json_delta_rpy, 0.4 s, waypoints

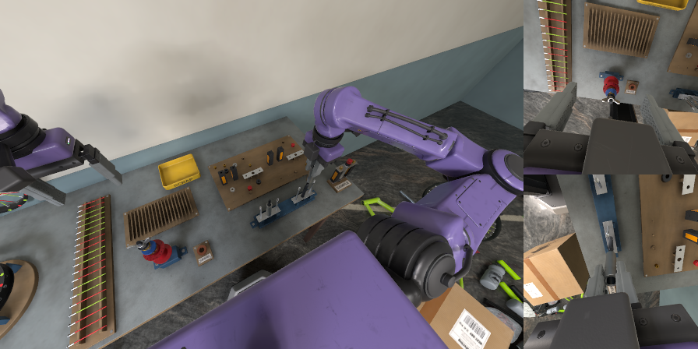R 330 -318 195, -1 0 -100, 100 3 -1, 18. L 443 201 312, 0 0 -100, 0 -100 0, 94. Base. Head -27 55. Camera 115 -33 619, 52 -26 -82, -45 -89 0

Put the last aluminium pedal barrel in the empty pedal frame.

{"right": {"position": {"x": -0.8, "y": 0.1, "z": -53.9}, "rotation": {"roll": 0.0, "pitch": -0.1, "yaw": 0.0}, "grip": 0.09}, "left": {"position": {"x": -0.1, "y": 0.0, "z": 0.0}}, "base": {"forward": 0.1, "left": 0.0, "turn_left": 0.0}}
